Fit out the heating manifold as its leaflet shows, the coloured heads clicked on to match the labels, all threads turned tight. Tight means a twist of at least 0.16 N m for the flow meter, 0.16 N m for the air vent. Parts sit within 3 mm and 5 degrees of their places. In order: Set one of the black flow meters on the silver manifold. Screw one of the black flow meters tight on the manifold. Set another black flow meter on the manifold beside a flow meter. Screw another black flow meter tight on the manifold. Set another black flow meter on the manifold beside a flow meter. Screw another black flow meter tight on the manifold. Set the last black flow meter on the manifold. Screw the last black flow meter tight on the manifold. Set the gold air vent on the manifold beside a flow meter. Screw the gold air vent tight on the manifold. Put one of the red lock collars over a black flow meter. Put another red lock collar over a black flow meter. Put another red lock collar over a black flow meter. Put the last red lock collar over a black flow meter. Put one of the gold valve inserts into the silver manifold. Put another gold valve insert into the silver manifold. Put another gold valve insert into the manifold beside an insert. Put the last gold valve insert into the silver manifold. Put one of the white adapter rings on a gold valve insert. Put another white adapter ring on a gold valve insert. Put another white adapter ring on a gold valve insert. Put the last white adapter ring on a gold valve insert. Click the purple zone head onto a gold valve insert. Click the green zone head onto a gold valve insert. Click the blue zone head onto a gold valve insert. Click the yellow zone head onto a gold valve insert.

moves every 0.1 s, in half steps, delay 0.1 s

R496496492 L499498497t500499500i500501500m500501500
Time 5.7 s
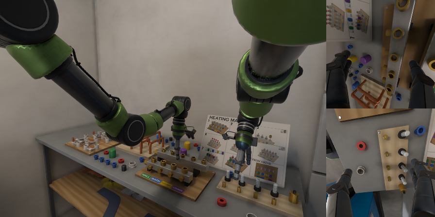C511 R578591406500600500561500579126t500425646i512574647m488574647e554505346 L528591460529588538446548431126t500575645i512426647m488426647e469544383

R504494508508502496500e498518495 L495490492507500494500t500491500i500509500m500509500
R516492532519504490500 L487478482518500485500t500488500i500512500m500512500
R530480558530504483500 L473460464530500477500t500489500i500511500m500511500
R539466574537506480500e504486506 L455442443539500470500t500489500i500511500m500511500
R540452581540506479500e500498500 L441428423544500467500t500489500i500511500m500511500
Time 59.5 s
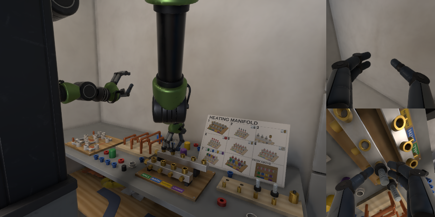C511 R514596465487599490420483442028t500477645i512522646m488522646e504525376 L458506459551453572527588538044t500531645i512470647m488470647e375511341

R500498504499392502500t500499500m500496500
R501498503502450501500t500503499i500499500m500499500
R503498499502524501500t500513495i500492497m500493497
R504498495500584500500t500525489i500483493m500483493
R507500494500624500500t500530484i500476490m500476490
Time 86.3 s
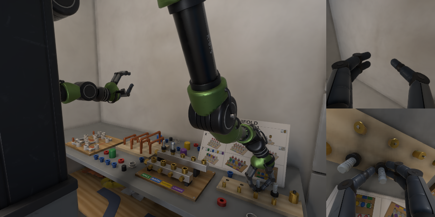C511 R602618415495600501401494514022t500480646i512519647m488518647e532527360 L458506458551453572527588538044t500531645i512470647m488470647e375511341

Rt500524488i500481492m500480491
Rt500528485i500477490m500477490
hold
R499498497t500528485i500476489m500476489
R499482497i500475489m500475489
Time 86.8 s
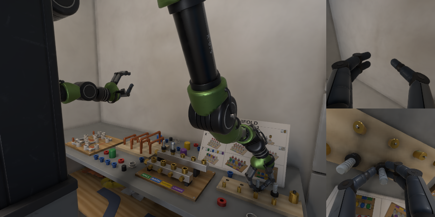C511 R602618415495600501401495514017t500483643i512518646m488517646e532527360 L458506458551453572527588538044t500531645i512470647m488470647e375511341

R496464500
R479448509500496500500
R457442523500490500500
R428438537500476500500
R407436549500464500500
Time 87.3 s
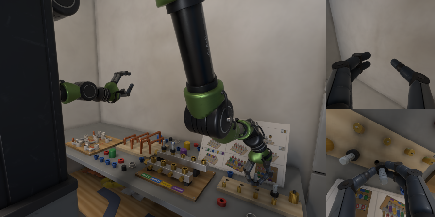C511 R600612416495600501401495512017t500483643i512518646m488516646e529529358 L458506458551453572527588538044t500531645i512470647m488470647e375511341

R396438555500454500500
R393442558499450502500
R396448555499448502500
R401452555501448503500
R404458552501446503500
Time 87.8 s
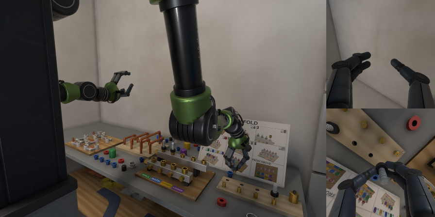C511 R580600428495600499402495481017t500483643i512518646m488516646e519532354 L458506459551453572527588538044t500531645i512470647m488470647e375511341

R407460551501446503500
R407462551499446502500
R407462551499448502500
R407464551499448502500
R405468550501448503500
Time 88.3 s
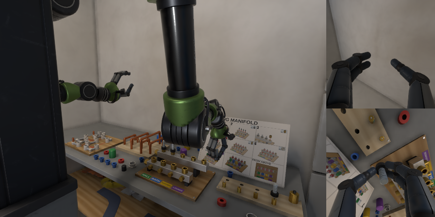C511 R562592438495600496415494448017t500483643i512518646m488516646e513534352 L458506458551453572527588538044t500531645i512470647m488470647e375511341

R404470552501446503500
R399472552501446503500
R396474557500446500500
R390480560500448500500
R392492560499452502500
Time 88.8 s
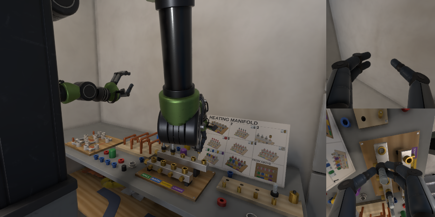C511 R545587447496600495436493423017t500483643i512518646m488516646e510533354 L458506458551453572527588538044t500531645i512470647m488470647e375511341

R401506555501458503500
R423520540501468503500
R450528524501478503500
R475522510
R490514503500494500500
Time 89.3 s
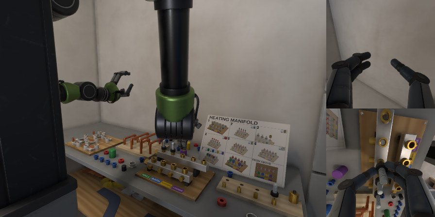C511 R527589457497600493460492409017t500483643i512518646m488516646e508532360 L458506459551453572527588538044t500531645i512470647m488470647e375511341

Rt500527486i500474488
hold
hold
R499498497502500501500
hold
hold
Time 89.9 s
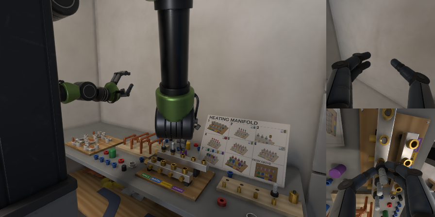C511 R526591458497600493461493408017t500483644i512518646m488516646e508532360 L458506459551453572527588538044t500531645i512470647m488470647e375511341

R500506496498500499500
R500514496496500500500
R500522496
R500524496
R499522497
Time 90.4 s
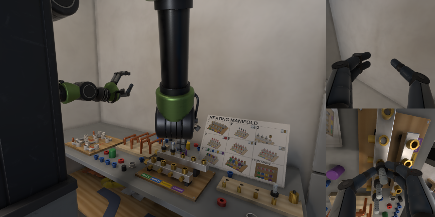C511 R526592457497600492461491408017t500483644i512518646m488516646e508532360 L458506459551453572527588538044t500531645i512470647m488470647e375511341

R499518497
R499512497
hold
hold
hold
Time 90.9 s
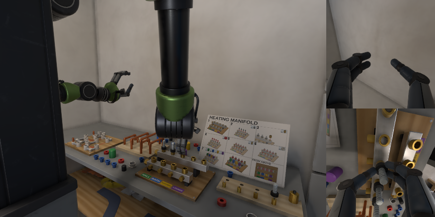C511 R526596457497600492461491408017t500483644i512518646m488516646e508532361 L458506459551453572527588538044t500531645i512470647m488470647e375511341

hold
R501502496498546499500
R504502495498592499500
R504502495498634499500
R505502493501654498500
R505502493501662498500
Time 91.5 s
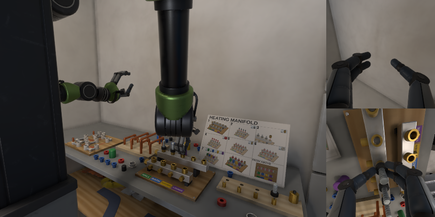C511 R526596457493599492432490427017t500483644i512517646m488516646e507531363 L458506459551453572527588538044t500531645i512470647m488470647e375511341

R503502491501666498500
R503500491499668497500
R502500490497668497500
R500500489496666499500t500527487i500474487m500475488
R500500489496662499500t500522490i500478490m500480491
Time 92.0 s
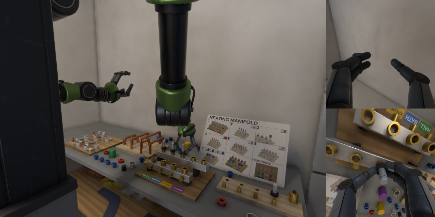C511 R527596457490599503404489526017t500483644i512517646m488516646e507526375 L458506459551453572527588538044t500531645i512470647m488470647e375511341

R499500491496630499500t500509497i500491497m500492497
R501500492496584499500t500499500i500501500m500501500
R500500494498510499500t500498500i500502500m500502500
R501502496500444500500t500497500i500503500m500502500
R501502498505396504500t500496500i500503500m500503500
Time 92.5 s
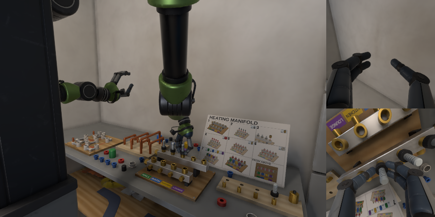C511 R527596456495600508448491585021t500481644i512520646m488519646e509521383 L458506459551453572527588538044t500531645i512470647m488470647e375511341

R503502499506372507500t500493501i500505500m500507500
R503500499507362511500t500494501i500505500m500507500
R504498500506360513500t500496501m500505500
R504498501503358514500t500498501m500502500
R504498501501358515500t500502501i500497500m500497500
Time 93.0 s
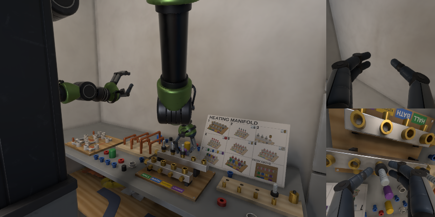C511 R526596456485599504406485532034t500474645i512525646m488525646e508526374 L458506458551453572527588538044t500531645i512470647m488470647e375511341

R503500503499358515500t500504500i500496500m500495500
R502498505495358513500t500505500i500496500
R500500504493360512500t500505500i500496500m500495500
R500498506492364510500t500502500i500496500m500495500
R499498504495404507500t500499500i500496500
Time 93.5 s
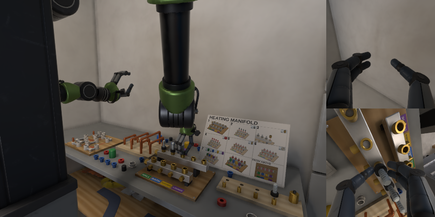C511 R526596457480596482427473437027t500477645i512522646m488521646e510527371 L458506459551453572527588538044t500531645i512470647m488470647e375511341

R499498502499456504500t500507498i500497499m500496499
R504500495499530502500t500517493i500489496m500489495
R507498492499594502500t500527487i500481492m500480491
R508498490499636502500t500528485i500478491m500478490
R507498488500658500500t500528486m500478491
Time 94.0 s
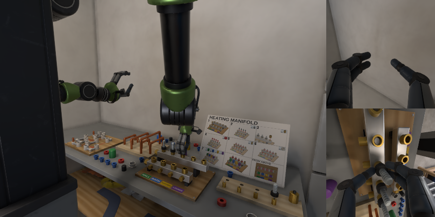C511 R526596457481595475443469424020t500481644i512518645m488518646e511526373 L458506459551453572527588538044t500531645i512470647m488470647e375511341

R505498487499666497500t500528486i500478491m500477490
R503496486499668497500
R501496485498668499500
R499496487498668499500
R497498486498670499500
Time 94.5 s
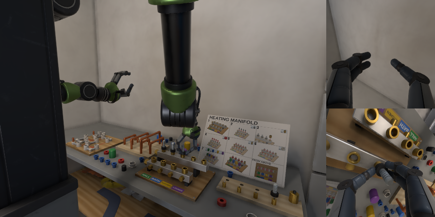C511 R527597456469595505406468512018t500482644i512517645m488517646e511527371 L458506459551453572527588538044t500531645i512470647m488470647e375510341

R494496487498670499500
R493496489497670501500t500527487i500479491m500478491
R491496490497668501500
R491496495497666501500
R491496497497666501500t500526488m500479491
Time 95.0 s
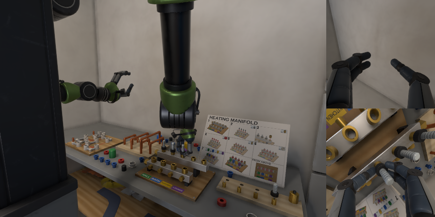C511 R526597456491595531471468590018t500482644i512518646m488517646e510528370 L458506458551453572527588538044t500531645i512470647m488470647e375510341

R490496498499666502500
R492498499499668502500t500525488i500480492
R493498502499668502500
R495496502499664502500t500520491i500484494m500483493
R495496502499630502500t500508497i500494498m500494498
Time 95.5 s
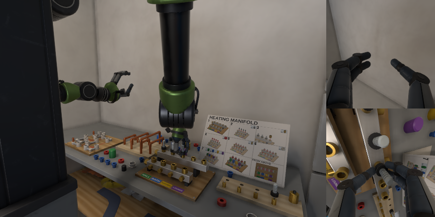C511 R525597456523595522568468566019t500482644i512518646m488517646e510527371 L458506459551453572527588538044t500531645i512470647m488470647e375511341

R496496500501588503500t500499500i500501500m500501500
R497498497501548503500t500498500i500502500m500502500
Rt500497500i500503500m500503500
R500498496t500496500i500503500m500503500
Ri500503500m500503500
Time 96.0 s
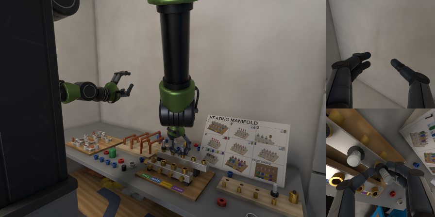C511 R525597456530595505594469516024t500479644i512521646m488520646e510527372 L458506459551453572527588538044t500531645i512470647m488470647e375511341

Rt500499500
hold
Rt500499501i500502500m500502500
Rt500498501m500503500
Rt500497501i500502500
R501498496
hold
Rt500499500
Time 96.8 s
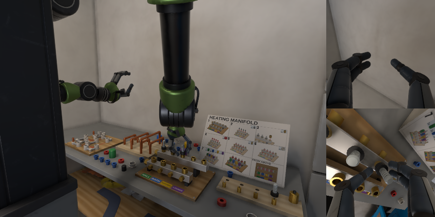C511 R525596456530595504594469515034t500474645i512525646m488526646e510527372 L458506459551453572527588538044t500531645i512470647m488470647e375511341

hold
hold
R501500496501454498500
R503498493501408498500
R503498491500370500500
R504498489500354500500
